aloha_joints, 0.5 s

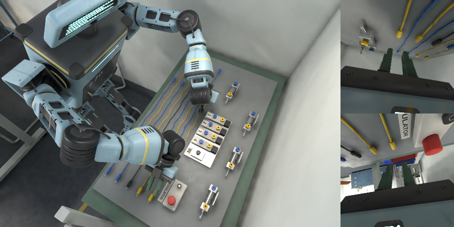R joints 132 22 -130 84 -97 98 -32, 565 -317 89, 0 -75 -67, 100 -1 1, 23. L joints 125 12 -121 76 -97 106 -30, 564 226 83, 0 74 -67, -100 0 1, 23. Torso joints 404. Base. Camera 719 -430 939, -26 44 -86, 87 49 -1
[2.188, 0.205, -2.117, 1.330, -1.693, 1.846, -0.520, 0.21, 2.302, 0.375, -2.277, 1.463, -1.701, 1.717, -0.560, 0.21, 0.404, 0.000, 0.000, 0.000]

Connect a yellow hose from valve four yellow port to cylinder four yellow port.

[2.137, 0.211, -2.139, 1.313, -1.727, 1.803, -0.512, 0.21, 2.243, 0.374, -2.294, 1.449, -1.738, 1.677, -0.528, 0.21, 0.404, 0.000, 0.000, 0.000]
